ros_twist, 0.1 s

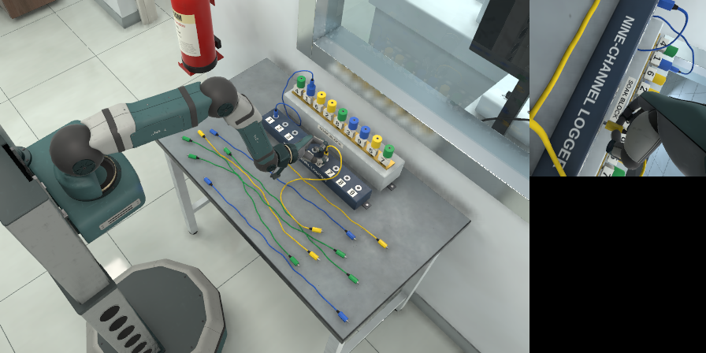R 718 -207 876, 56 -75 -35, 82 58 7, 1, tips 17 35 106, 19 57 107, 6 45 63. Base. Camera -66 -766 2125, 38 42 -82, 74 -68 -1

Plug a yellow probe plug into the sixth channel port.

twist: {linear: {x: -0.009, y: -0.005, z: -0.036}, angular: {x: 0.00, y: 0.00, z: 0.00}}
gripper: {position: 0.000}
thumb: {thumb_x: 0.000, thumb_y: 0.000, thumb_z: 0.000}
index: {index_x: -0.006, index_y: -0.012, index_z: 0.006}
middle: {middle_x: 0.000, middle_y: 0.000, middle_z: 0.000}
cmd_vel: {linear: {x: 0.000, y: 0.000}, angular: {z: 0.00}}
